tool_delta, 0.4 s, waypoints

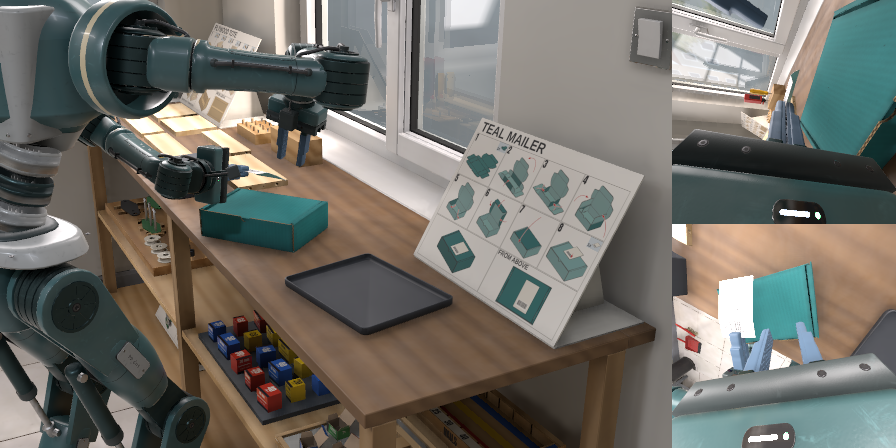R -95 488 1654, -16 97 21, 88 23 -42, 34. L -201 530 1690, 52 19 83, -9 98 -17, 0. Base. Camera 669, 0 36 93, 100 1 0

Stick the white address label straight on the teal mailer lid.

R500500501 L555514492500490498500 B500500500
